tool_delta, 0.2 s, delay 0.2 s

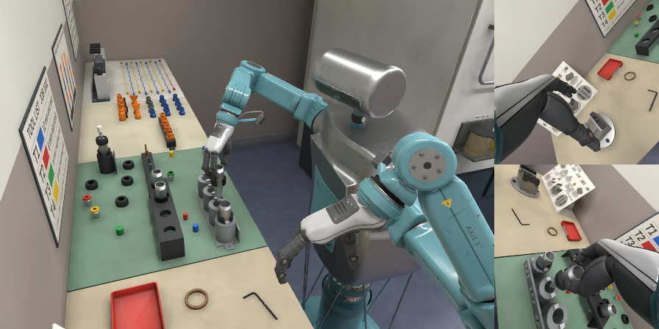R -61 563 876, 0 100 -1, -56 -1 -83, 23, tips 16 28 124, 24 66 125, 6 66 125. L 127 423 394, 0 100 0, 99 0 17, 96, tips 15 12 123, 21 -106 124, 4 -106 125. Base. Camera 1604, 2 52 85, 100 -4 0

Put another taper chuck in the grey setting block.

R500498532499501496485t502524491i498487496m500488495 L500500500 B500500500
